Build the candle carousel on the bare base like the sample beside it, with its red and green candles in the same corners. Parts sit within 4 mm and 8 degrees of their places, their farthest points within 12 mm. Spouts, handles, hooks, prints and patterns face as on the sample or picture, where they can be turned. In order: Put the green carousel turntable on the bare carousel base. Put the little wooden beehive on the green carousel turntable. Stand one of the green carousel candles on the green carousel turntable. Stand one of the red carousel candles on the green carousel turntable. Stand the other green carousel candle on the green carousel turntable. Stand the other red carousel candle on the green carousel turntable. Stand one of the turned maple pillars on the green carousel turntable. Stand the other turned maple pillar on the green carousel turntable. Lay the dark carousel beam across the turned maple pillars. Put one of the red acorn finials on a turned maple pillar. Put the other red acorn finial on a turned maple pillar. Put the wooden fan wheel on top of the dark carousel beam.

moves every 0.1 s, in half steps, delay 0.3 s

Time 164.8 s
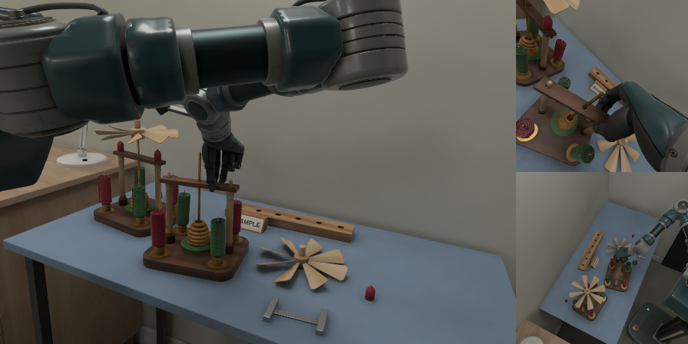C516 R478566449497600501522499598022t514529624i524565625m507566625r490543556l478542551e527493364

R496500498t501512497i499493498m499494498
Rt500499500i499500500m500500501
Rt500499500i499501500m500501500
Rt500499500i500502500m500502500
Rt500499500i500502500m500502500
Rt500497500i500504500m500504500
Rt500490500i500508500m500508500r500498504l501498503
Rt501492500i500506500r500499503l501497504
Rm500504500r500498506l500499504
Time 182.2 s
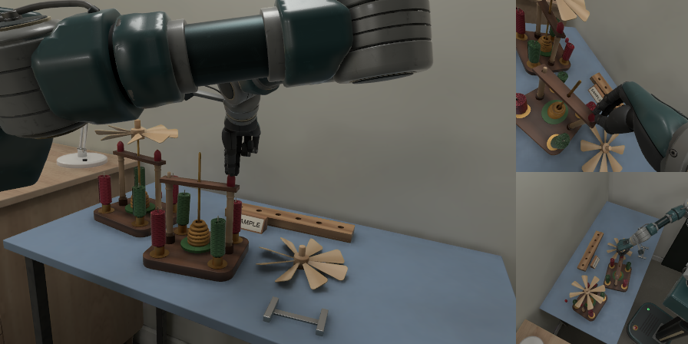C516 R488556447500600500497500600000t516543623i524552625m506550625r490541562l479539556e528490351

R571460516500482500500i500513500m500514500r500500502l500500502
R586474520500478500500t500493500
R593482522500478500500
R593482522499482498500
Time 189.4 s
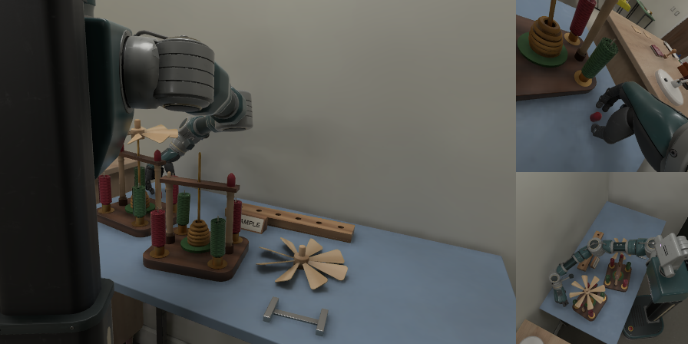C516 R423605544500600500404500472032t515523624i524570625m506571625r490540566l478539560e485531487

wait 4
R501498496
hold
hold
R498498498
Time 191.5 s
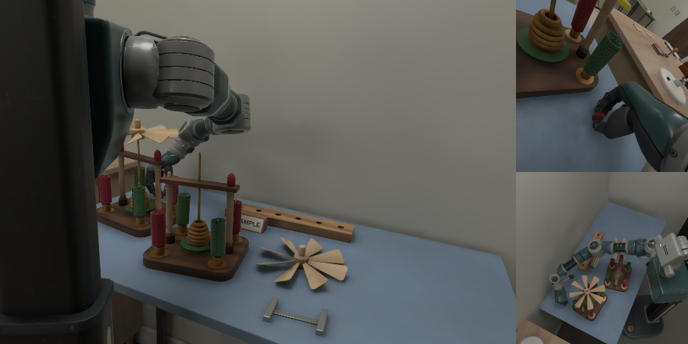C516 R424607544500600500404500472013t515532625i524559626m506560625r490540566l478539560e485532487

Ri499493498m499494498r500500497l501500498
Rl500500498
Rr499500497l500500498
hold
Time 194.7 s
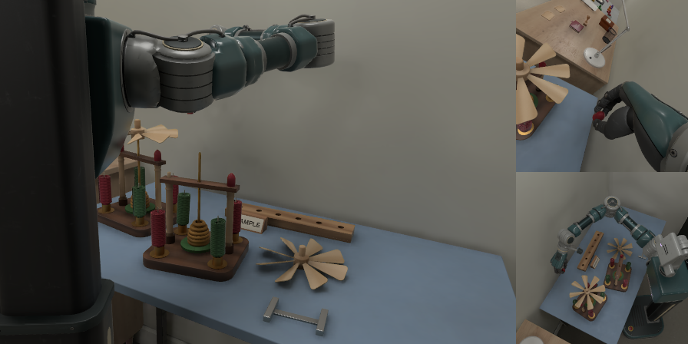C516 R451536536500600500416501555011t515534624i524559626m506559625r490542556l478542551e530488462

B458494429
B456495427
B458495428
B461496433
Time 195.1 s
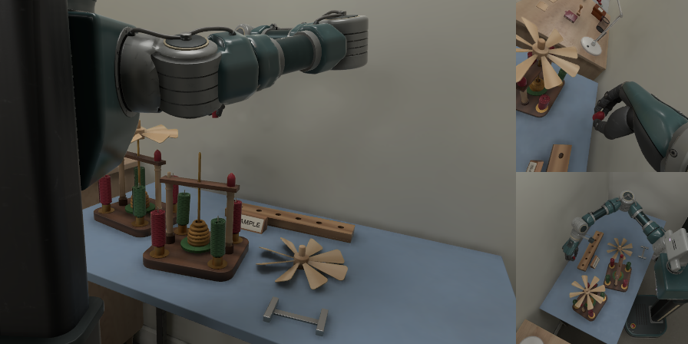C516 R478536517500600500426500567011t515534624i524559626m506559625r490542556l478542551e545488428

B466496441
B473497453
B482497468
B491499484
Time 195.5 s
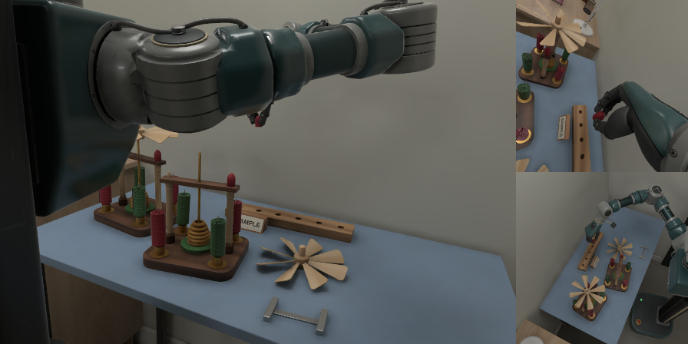C516 R507536487500600500441500581011t515534624i524559626m506559625r490542556l478542551e554488389

hold
hold
hold
hold
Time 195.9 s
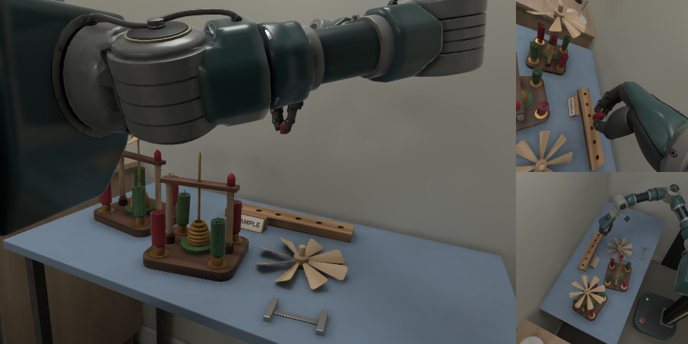C516 R516536473500600500448500586011t515534624i524559626m506559625r490542556l478542551e555488376

hold
hold
hold
hold
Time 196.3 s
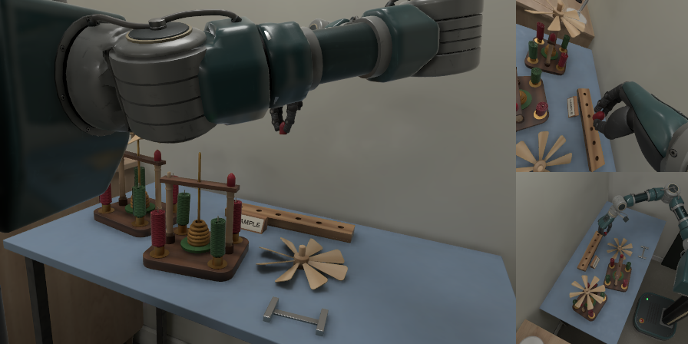C516 R516536475500600500448500585011t515534624i524559626m506559625r490542556l478542551e555488376

R489482498500502500500t500510497r500501500
R475466494500506500500
R444460485500510500500
R416468478500514500500
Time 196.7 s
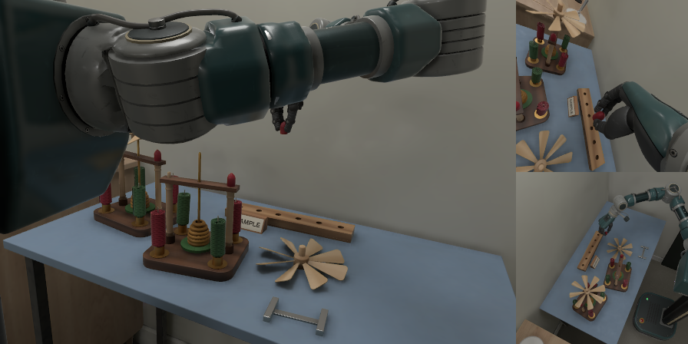C516 R516536474500600500448500586011t515534624i524559626m506559625r490543556l478542551e555488376

R396484474500518500500e484460510
R389500472500522500500
R389518470500524500500
R392530469500524500500
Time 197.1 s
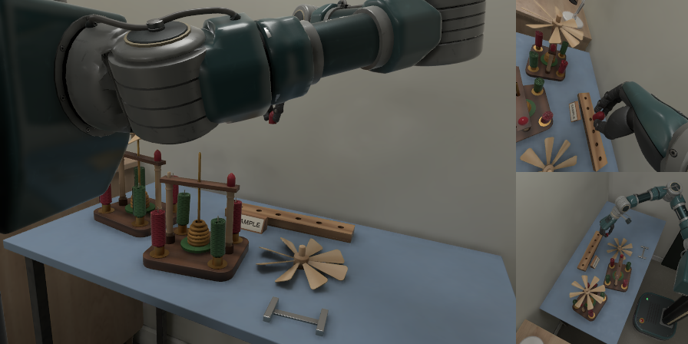C516 R504529471500600500455500590011t514534624i524559626m506559625r490543556l478542550e553481377

R394538468500522500500
R397544470500520500500e460474556
R399550469500514500500e454482562
R403554470501510502500e453494567
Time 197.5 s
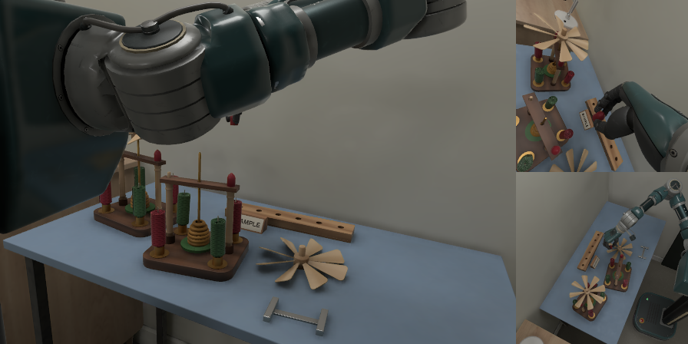C516 R481533464500600500470500596011t514534624i524559626m506559625r490543556l478542550e547474384

R413560473
R427560476
R450554483t502510497i499493497
R471540489
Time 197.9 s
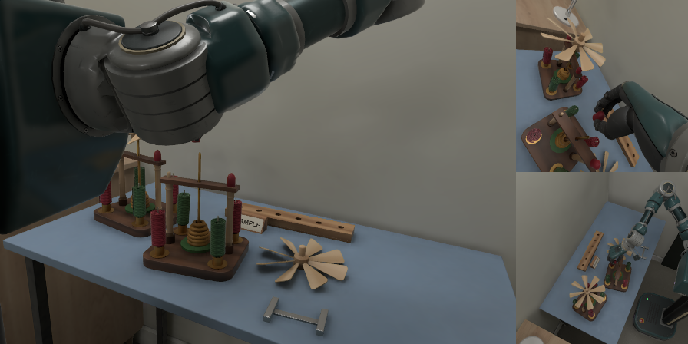C516 R464543459501600500479500598011t514534624i524559626m506559625r490543556l478542550e539471395

R487520494
R495506497
hold
hold
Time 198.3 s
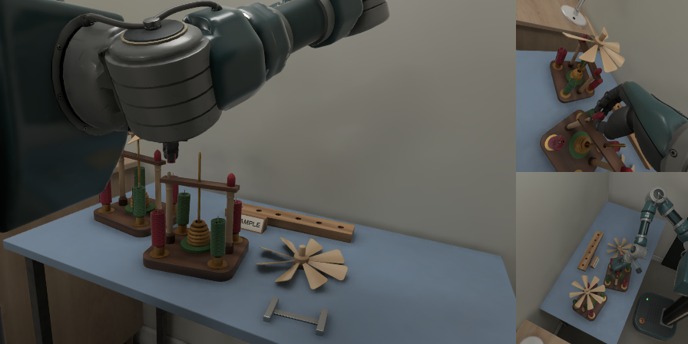C516 R452554455500600500479500598010t515533624i524558625m506559625r490543556l478542550e532477406

hold
hold
R498500501
hold
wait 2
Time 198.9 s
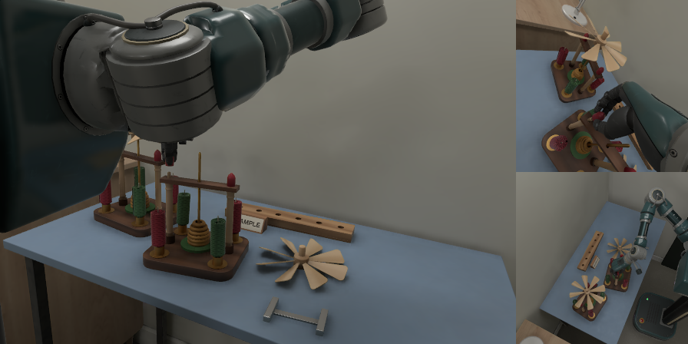C516 R452555455500600500479500598010t515533624i524558625m506559625r490543556l478542550e532477406

R496502499t502517495i498492497m500492496l500500501
R495506497t503522492i497489496m500490495
R497510497
R497512497m500490495
R497512497l501500500
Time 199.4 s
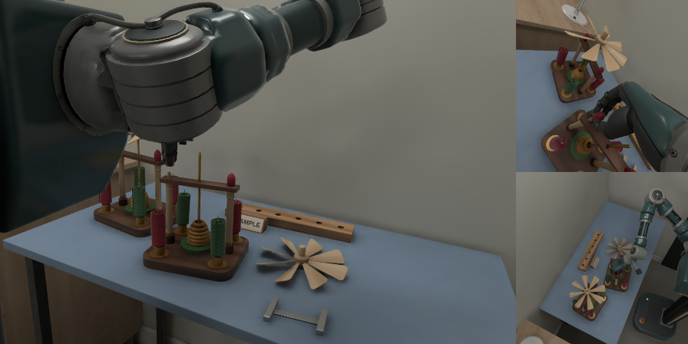C516 R452555455500600500479500598010t515534624i524558625m506559625r490543556l478542551e532477406

R497510497
R497510499e494498502
R497510499e494498502
R498510501e499504503
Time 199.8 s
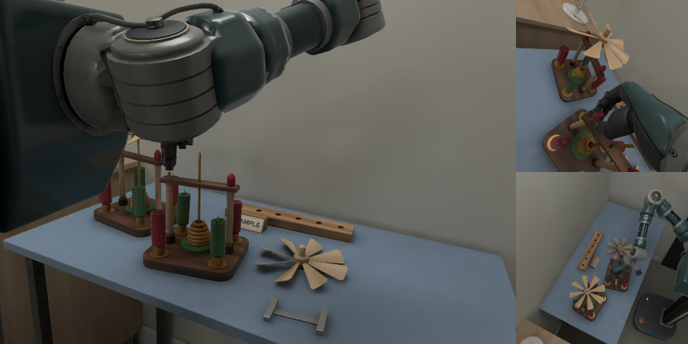C516 R452558455500600500479500598010t515534624i524558625m506559625r490543556l478542551e532479407

R498510501e501512504
R499510503
R499512503
R498514501
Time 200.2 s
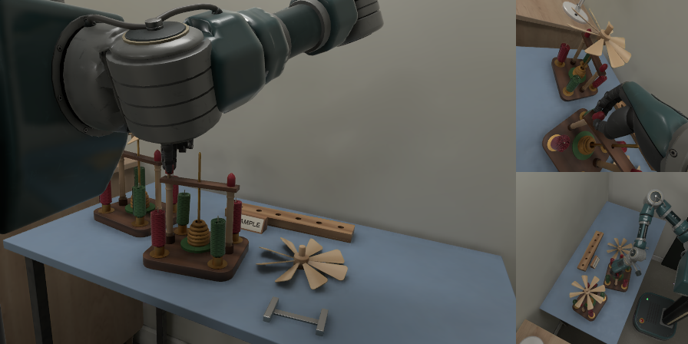C516 R452560455500600500479500598010t515534624i524558625m507559625r490543556l478542551e532479408

R497516499499500498500
R497516499
R497514499
R497500499500500500500
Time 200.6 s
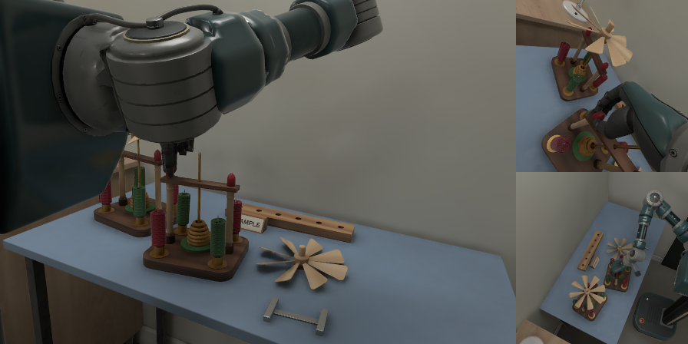C516 R452561455500600500479500598010t515534624i524558625m507559625r490543556l478542551e532480408

hold
hold
hold
hold
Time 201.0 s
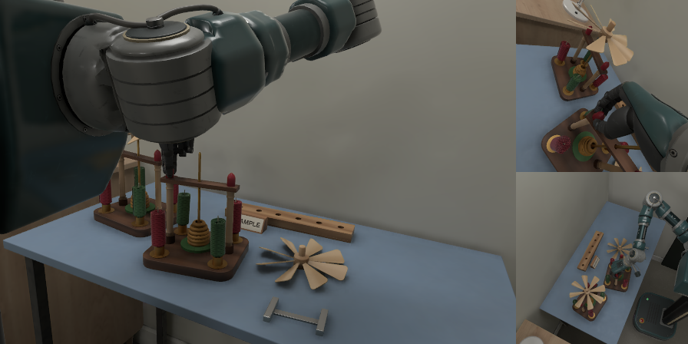C516 R452562456500600500479500598010t515534624i524558625m507559625r490543556l478542551e531481409

hold
Rt501521492
Rt500510497i499495498m500495498
Rt500499500i500501500m500500501
Rm500501500
Rt500499500i500501500m500502500
Rt500498500i500502500m500502500
Rt500497500i500503500m500504500
Rt500491500i500511500m500510500r500500503l500500502
Rt500493500i500509500r500498506l501498505
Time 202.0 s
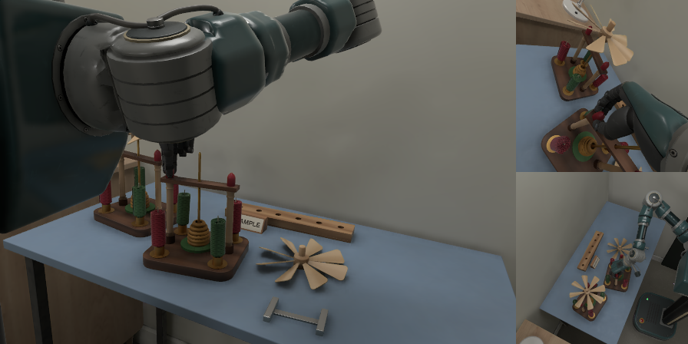C516 R452562456500600500479500598014t515532624i524560625m507561625r490543556l478542551e531481409

Rm500505500r500496505l501497504
Rr500498505l501498504
Rr500501503l500500503
Rr500501503l500500503
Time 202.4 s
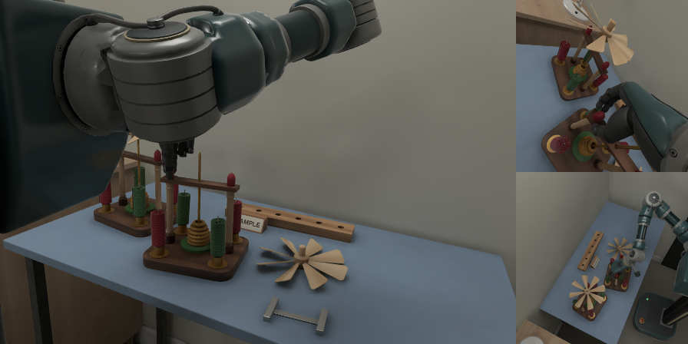C516 R452562456500600500479500598032t515524624i524570625m507570625r490541561l479540555e532481409

R497486499r500500502
R499468498
R505446503r500499501l500500501
R514432510
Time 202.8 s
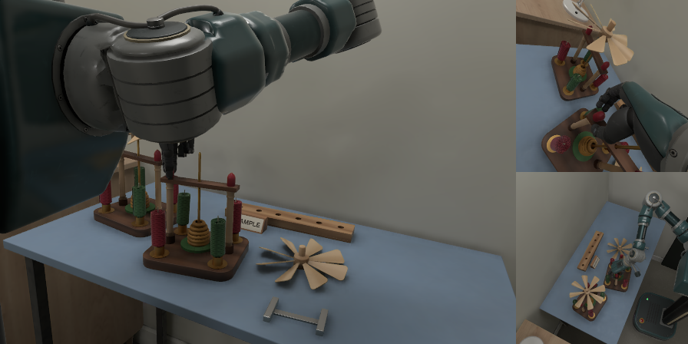C516 R452562456500600500479500598032t515523624i524570625m507570625r490541565l479540558e531481409

R539430523e524462452
R567440530500498500500e538474438
R594462527e553498431
R605490517e557518432
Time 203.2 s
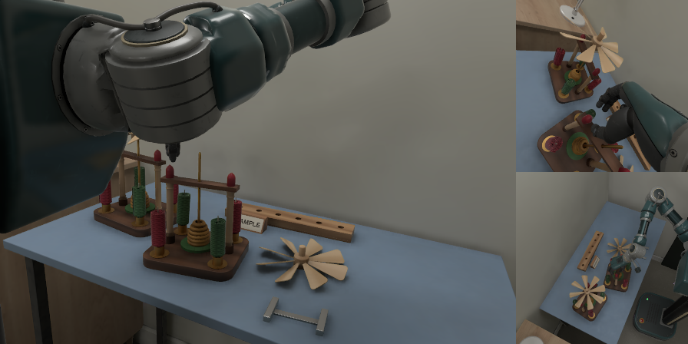C516 R455550457500600500479500598032t515523624i524570625m507570625r490540566l478539560e533476404

R608516501499502498500
R604534490499506498500
R599548481500508500500
R593556477500512500500e541544435
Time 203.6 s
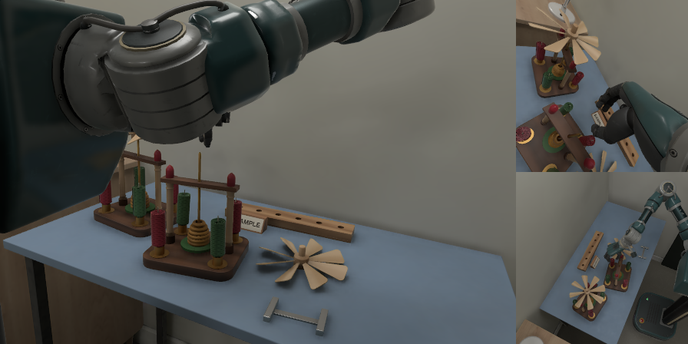C516 R475545462500600500479500598032t515523624i524571625m507570625r490540566l478539560e543474391

R590562474499516498500e533538440
R585564471499522498500
R585568469499526498500
R582572468499528498500e527564442
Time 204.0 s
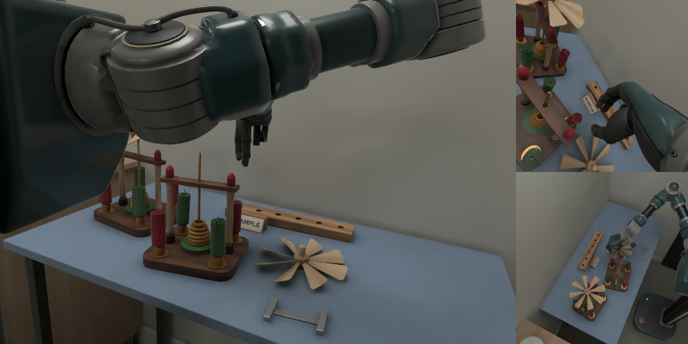C516 R496555459500600500486500599032t515523624i524571625m507570625r490540566l478539560e553483377

R580574467499528498500
R577578465500528500500
R569578468502524499500
R559578474501520497500
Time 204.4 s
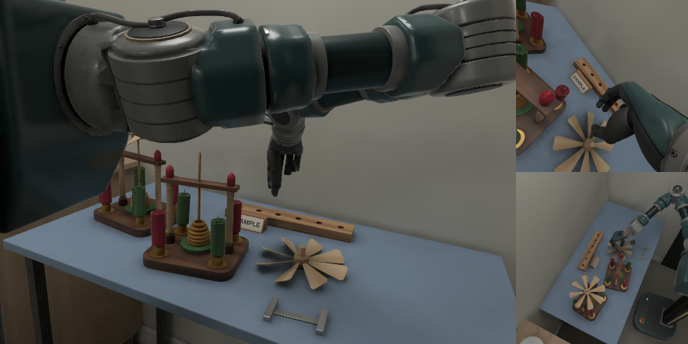C516 R514569453500600499504501600032t515523624i524571625m507570625r490540566l478539560e559493365

R542566480499514498500e504540480
R525550487499508498500e503530490
R510530492
R499510498500502500500
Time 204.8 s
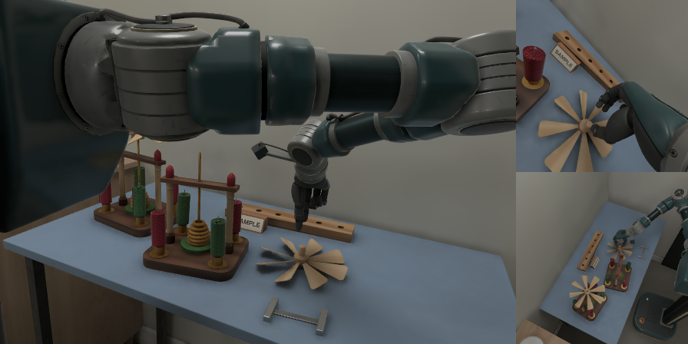C516 R529587447500600500521500598032t515523624i524571625m507570625r490540566l478539560e561505356

R496502499
hold
hold
R496506499t500504500i500498500m500499500
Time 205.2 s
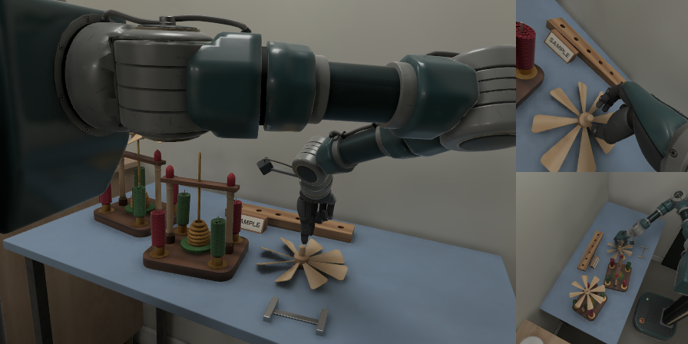C516 R530591446500600499523501597032t515523624i524571625m507570625r490540566l478539560e561507356

R491516499502500499500t501508498i499496499m500497499r500500497l501500498
R491526499t501500500i500499500m500499500r500501500l501500500
R492532501t500497500r500500501
R494534500m500501501
R496528499
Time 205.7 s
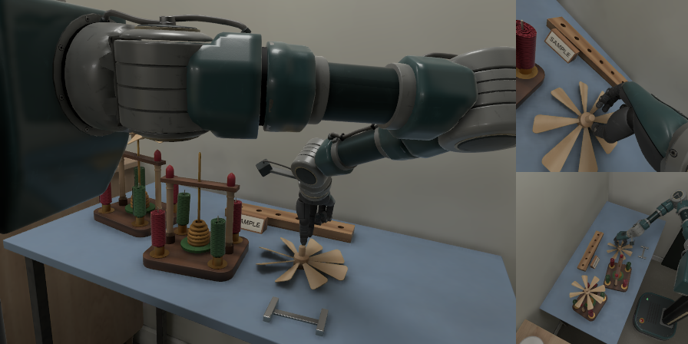C516 R530593446500600500523500597027t515527624i524569625m507569625r490540565l479539559e561508356

R497518499
hold
R497500499
hold
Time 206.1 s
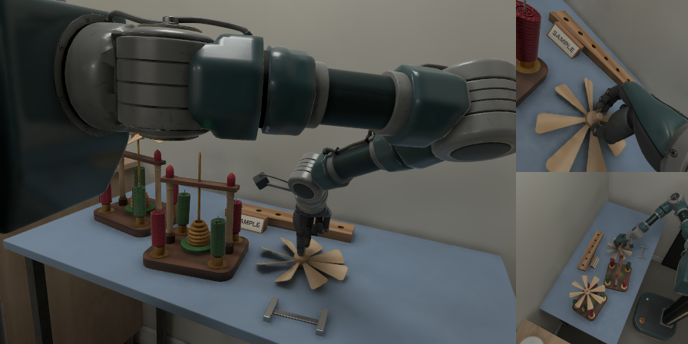C516 R529600446500600500523500597030t515524624i524569625m507569625r490540566l479539560e561511359

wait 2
Rt500503500i500497500m500496500
Rt500504500i500495500m500494500
Rt500504500m500494500
Rt500504500i500495500m500494500
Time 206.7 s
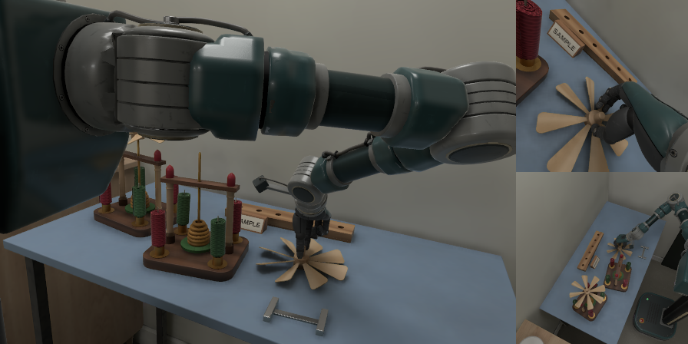C516 R529601446500600500523500597029t515525624i524568625m507568626r490540566l479539560e561511359

Ri500495500m500494499
Rt500503500i500495500m500494499
Rt500503500i500495500m500495500
Rt500503500i500495500m500496500
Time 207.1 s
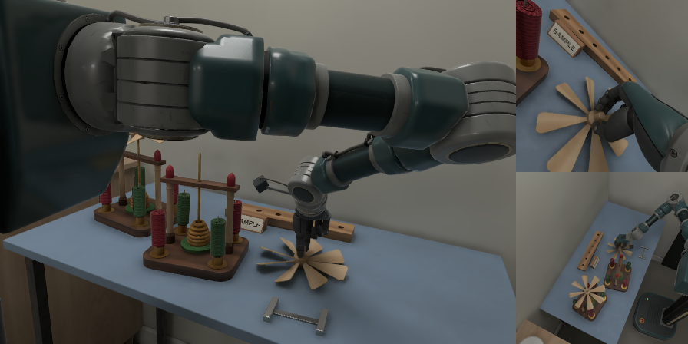C516 R529601446500600500523500597017t515530624i524562625m507560625r490540566l479539560e561511359

Rt499499500i500495500m500501500
Ri500494500
Rt500501500m500499500
Rt500507499i499498499m499496499r500500499l500500499
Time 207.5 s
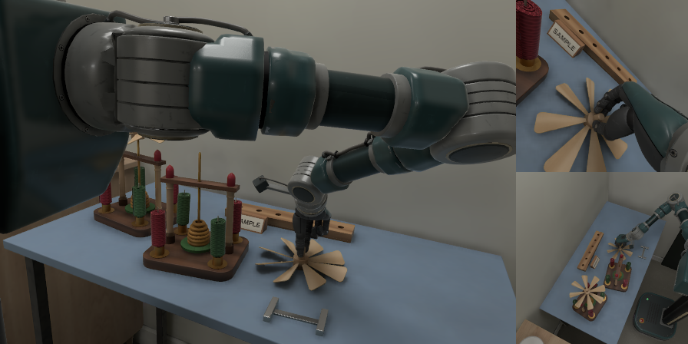C516 R529601446500600500523500597011t515531624i524556626m507557626r490540566l479539560e561511359

Rt501511497i498498498m499494498r500500497l500500497
Rt501509498m500496498
Rt501508498i499497498m500495498r500500497l500500497
Rr500500497l501500498
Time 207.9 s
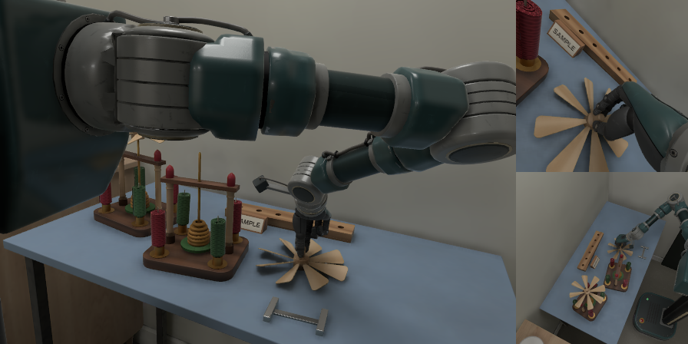C516 R529601446500600500523500597009t515531624i524553626m506556625r490540566l479539559e561511359

Rt500508498r500500497l501501498
Rr500500497l500501498
hold
R497494499t499508498r500501497l500500498
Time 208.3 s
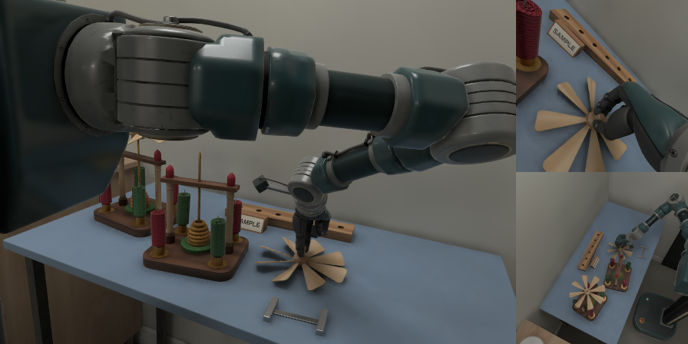C516 R529601446500600500523500597008t515532624i523554625m506556625r490540561l479540556e561511359

R497478499
R498454501l500501498
R497424503500496500500e504468480
R494402508500494500500r499501499
